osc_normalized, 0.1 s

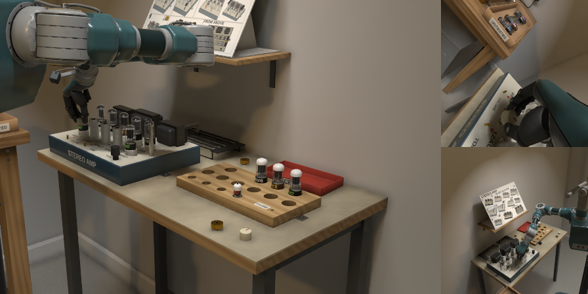R 461 114 939, 20 -8 -98, 35 94 0, 17, tips 15 30 124, 24 62 125, 7 62 125, -10 42 56, -20 38 54. Base. Camera -825 -877 1361, 87 38 -31, 40 -92 1

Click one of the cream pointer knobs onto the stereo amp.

[0.053, 0.130, -0.029, -0.011, -0.006, -0.012, 0.95, 0.000, 0.000, 0.000, 0.000, 0.000, 0.000, 0.000, 0.000, 0.000, 0.000, 0.000, 0.000, 0.000, 0.000, 0.000, 0.000, 0.000, 0.000]
